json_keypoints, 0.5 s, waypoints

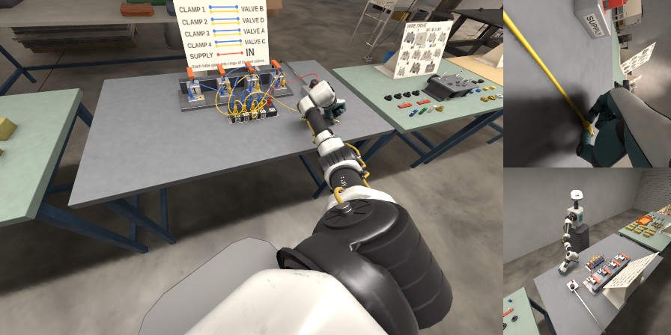R 360 -771 1, -53 -28 -80, 47 -89 0, 3, tips 17 33 107, 18 58 108, 7 44 74, -10 40 66, -22 39 60. Base. Camera 101 -51 504, 43 -38 -82, -59 -80 6
{"arm": {"points": [424.0, -737.8, 96.8, 354.9, -761.1, 0.8, 365.8, -781.8, 0.9], "thumb": [17.3, 32.9, 106.5], "index": [18.3, 58.4, 107.8], "middle": [6.7, 44.0, 73.9], "ring": [-9.7, 40.0, 65.9], "little": [-21.6, 38.6, 59.6]}, "base": [0.0, 0.0, 0.000]}

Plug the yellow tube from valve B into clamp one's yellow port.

{"arm": {"points": [424.8, -736.6, 96.0, 356.4, -761.3, 0.0, 365.7, -779.0, 0.0], "thumb": [20.4, 51.7, 95.1], "index": [22.4, 40.8, 96.3], "middle": [6.7, 44.0, 69.8], "ring": [-9.7, 40.0, 61.8], "little": [-20.0, 39.2, 55.5]}, "base": [-0.1, 0.0, 0.000]}
